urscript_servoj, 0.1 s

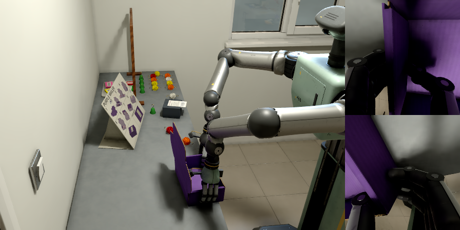R joints 85 45 -113 109 -49 -14 -104, 495 -160 28, 16 23 -96, -28 -92 -27, 6, tips 0 -24 149, 23 -10 130, 0 -1 139, -23 -6 136. L joints 94 8 -124 88 -64 -4 -98, 537 89 31, 12 17 -98, 4 -99 -16, 8, tips 0 11 139, 23 -17 145, 0 -15 145, -23 -13 145. Torso joints 766. Base. Camera 804 1051 981, -11 -86 -49, -99 12 1
servoj([1.4788, 0.7938, -1.9725, 1.9055, -0.8497, -0.2374, -1.8230]) # right
rq_move(243) # right
set_thumb([0.000, -0.024, 0.149]) # right
set_index([0.023, -0.010, 0.130]) # right
set_middle([0.000, -0.001, 0.139]) # right
set_ring([-0.023, -0.006, 0.136]) # right
servoj([1.6442, 0.1464, -2.1722, 1.5433, -1.1249, -0.0658, -1.7081]) # left
rq_move(239) # left
set_thumb([0.000, 0.011, 0.139]) # left
set_index([0.023, -0.017, 0.145]) # left
set_middle([0.000, -0.015, 0.145]) # left
set_ring([-0.023, -0.013, 0.145]) # left
set_torso([0.766])
set_base([0.000, 0.000, 0.0000])

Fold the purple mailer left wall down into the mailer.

servoj([1.4758, 0.7975, -1.9752, 1.8975, -0.8512, -0.2346, -1.8226]) # right
rq_move(255) # right
set_thumb([0.000, -0.009, 0.145]) # right
set_middle([0.000, -0.008, 0.135]) # right
servoj([1.6299, 0.1492, -2.1857, 1.5262, -1.1164, -0.0685, -1.7213]) # left
rq_move(255) # left
set_thumb([0.000, -0.003, 0.134]) # left
set_index([0.023, -0.008, 0.142]) # left
set_middle([0.000, -0.007, 0.142]) # left
set_ring([-0.023, -0.006, 0.142]) # left
set_torso([0.765])
set_base([0.000, 0.000, 0.0001])
